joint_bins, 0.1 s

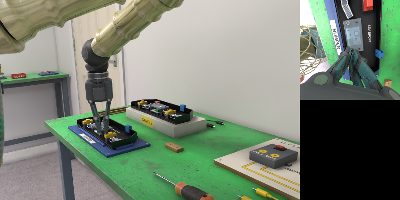R joints 112 25 62 133 93 63 37, 476 13 58, 1 0 -100, 90 -43 0, 8. Torso joints 589. Camera 107 -867 350, 52 83 -22, 84 -54 -4

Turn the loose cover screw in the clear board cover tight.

129 126 127 128 128 127 166 0 128
